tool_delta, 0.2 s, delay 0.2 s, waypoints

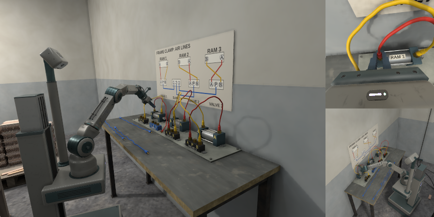R -97 302 1646, 60 73 34, 50 0 -87, 14. Base. Camera 429, -1 20 98, 100 4 0

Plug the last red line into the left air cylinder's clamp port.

R496500504500499499486 B500500500
